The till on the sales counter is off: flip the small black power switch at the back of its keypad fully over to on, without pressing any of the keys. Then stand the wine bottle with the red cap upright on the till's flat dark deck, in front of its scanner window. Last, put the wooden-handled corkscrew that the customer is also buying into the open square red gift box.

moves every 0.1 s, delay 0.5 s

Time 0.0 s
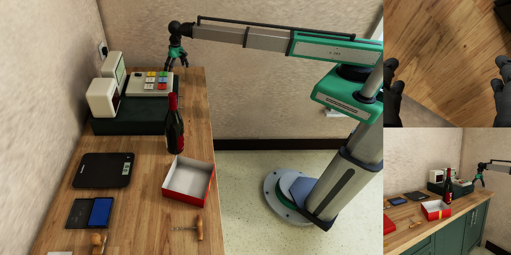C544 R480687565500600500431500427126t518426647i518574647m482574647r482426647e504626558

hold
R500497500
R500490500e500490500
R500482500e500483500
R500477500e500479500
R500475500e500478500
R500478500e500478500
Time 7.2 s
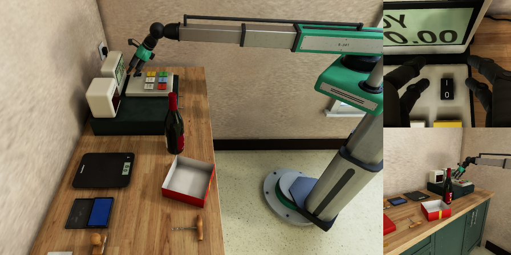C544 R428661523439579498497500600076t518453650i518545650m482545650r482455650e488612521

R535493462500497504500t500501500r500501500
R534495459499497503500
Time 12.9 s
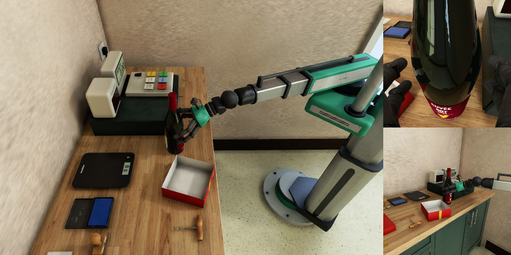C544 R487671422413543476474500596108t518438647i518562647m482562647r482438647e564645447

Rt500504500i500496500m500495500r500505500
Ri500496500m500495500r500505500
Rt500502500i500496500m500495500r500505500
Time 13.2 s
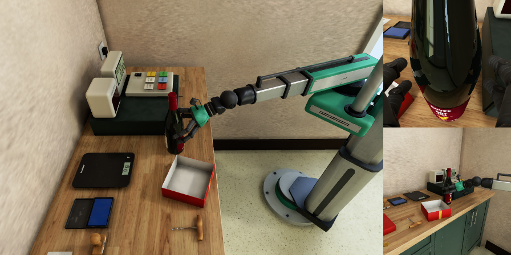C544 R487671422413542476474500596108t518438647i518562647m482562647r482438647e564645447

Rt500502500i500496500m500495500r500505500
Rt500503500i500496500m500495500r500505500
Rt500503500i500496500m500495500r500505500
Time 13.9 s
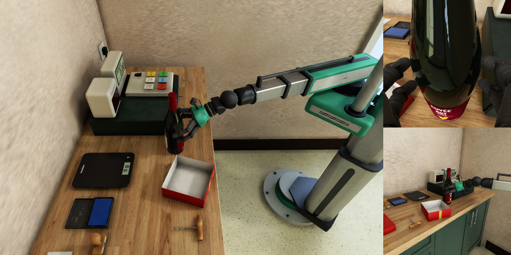C544 R487671422413542476474500596095t518444647i518555647m482553646r482446647e564645447

Rt500504500i500495500m500499500r500501500
Rt500504500i500495500r500499500
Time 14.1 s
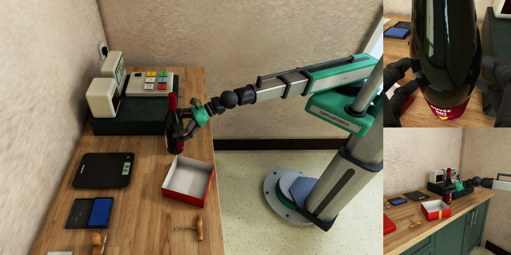C544 R487671422413542476474500596091t518446647i518553647m482551646r482449647e564645447

Rt500504500i500500499r500499500
Rt500499500r500501500
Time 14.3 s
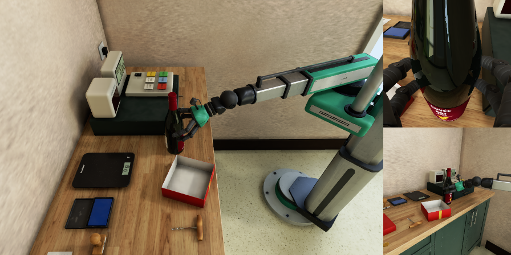C544 R487671422413542476474500596086t518448647i518551647m482548646r482452647e564645447

Rt500509500i500485499m500484499r500516499
Rt500519498i500469496m500470496r500531496
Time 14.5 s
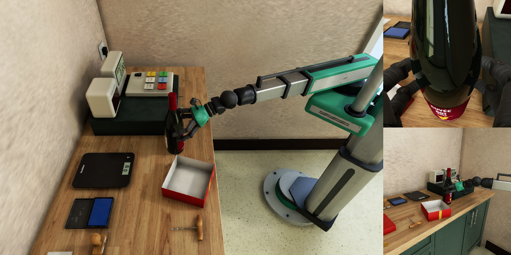C544 R487671422413542476474500596081t518450647i518548647m482546646r482453647e564645447

Rt500528495i500460491m500460490r500540491
Rm500461491r500540491
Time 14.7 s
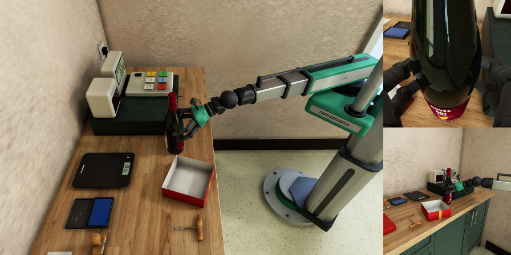C544 R487671423413542476474500596077t518453647i518546647m482546646r482452647e564645447

hold
hold
R501498501
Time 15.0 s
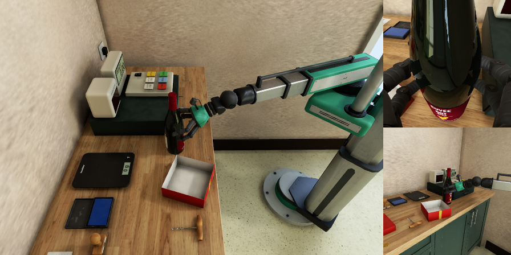C544 R487671422413542476474500596076t518453647i518545646m482545646r482454646e564645447

R501492501e501493501
R501483501e501484501
R501473500e501479500
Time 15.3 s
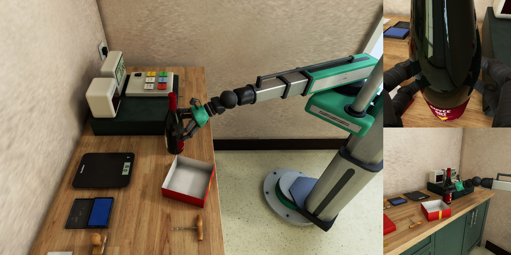C544 R487671422413543476474500596072t519455647i518543646m482544646r482455646e563645447

R502467500e504478501
R502468500e503478501
R502471501e502478501
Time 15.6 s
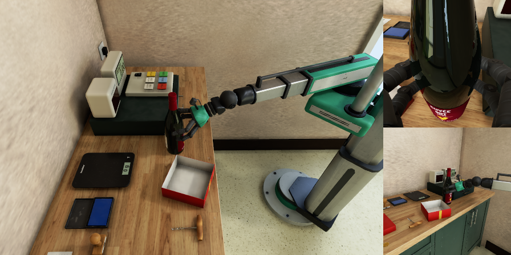C544 R487671423413543476474500596072t518455647i518543646m482544646r482455646e564644447

R501473501e501479500
R501474500e500478500
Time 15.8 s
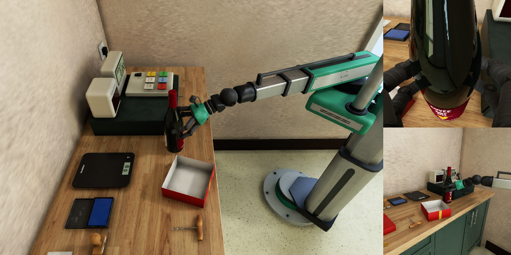C544 R486667423413543476474500596072t518455647i518543646m482544646r482455646e564642447

R502475500e500479500
R502480500e499479500
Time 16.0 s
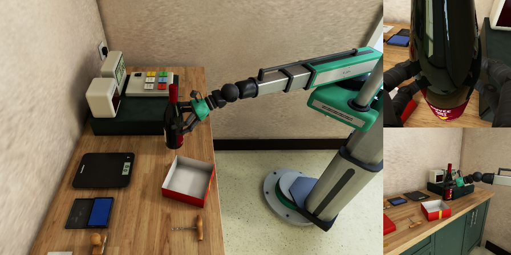C544 R487659422412540476474500596072t518455647i518543646m482544646r482455646e564634447

R501488501
R501496501
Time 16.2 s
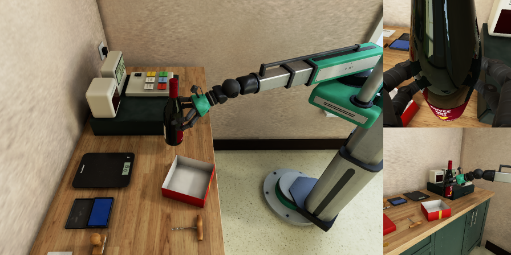C544 R487655423412540476474500596072t518455647i518543646m482544646r482455646e564631447

hold
hold
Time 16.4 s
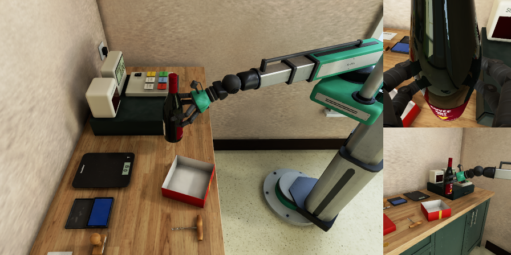C544 R487650422412540476474500596072t518455647i518543646m482544646r482455646e564626447

hold
R500492502499500504500
